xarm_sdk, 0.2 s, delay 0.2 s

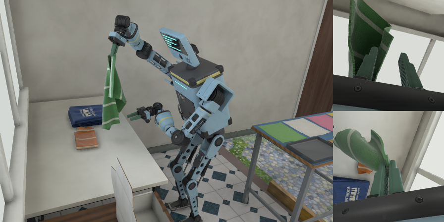R 588 -68 1412, 38 28 -88, 72 51 48, 4. L 483 -51 988, 98 12 -13, -12 99 -1, 37. Base. Camera 986 1505 1769, -40 -82 -40, -91 42 6
right.set_servo_cartesian([588.0, -67.9, 1412.3, 151.5, -0.4, 125.5])
right.set_gripper_position(34)
left.set_servo_cartesian([483.4, -51.2, 988.3, -173.9, 82.5, -167.1])
left.set_gripper_position(287)
base.move(0.0, 0.0, 0.0)

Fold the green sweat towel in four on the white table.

right.set_servo_cartesian([588.0, -68.0, 1412.6, 151.5, -0.5, 125.3])
right.set_gripper_position(0)
left.set_servo_cartesian([531.0, -53.1, 989.8, -173.5, 84.1, -164.6])
base.move(0.0, -0.1, 0.0)
